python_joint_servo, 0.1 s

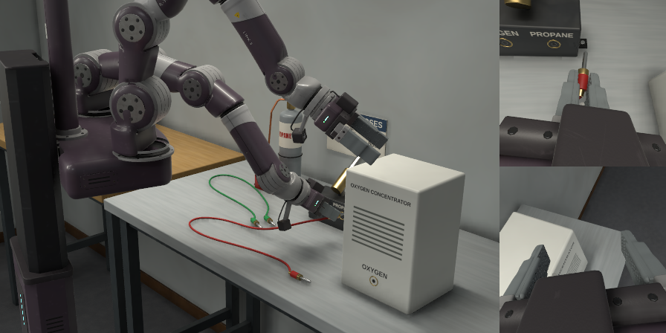R joints 39 4 28 114 13 -22 -8, 424 -513 368, 58 -58 -57, -71 -70 -1, 94. L joints -53 81 9 54 92 -44 -49, 540 -197 92, 80 10 -59, 10 -99 -3, 13. Torso joints 866. Base. Camera -328 -1491 742, 42 85 -32, 90 -44 0
right.servo_j([0.688, 0.064, 0.496, 1.995, 0.222, -0.383, -0.142])
right.gripper.move(0.094)
left.servo_j([-0.933, 1.408, 0.149, 0.947, 1.613, -0.775, -0.863])
left.gripper.move(0.013)
torso.move(0.866)
base.move(0.000, 0.000, 0.000)

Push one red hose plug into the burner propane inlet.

left.servo_j([-0.923, 1.504, 0.053, 0.842, 1.818, -0.869, -0.995])
left.gripper.move(0.000)
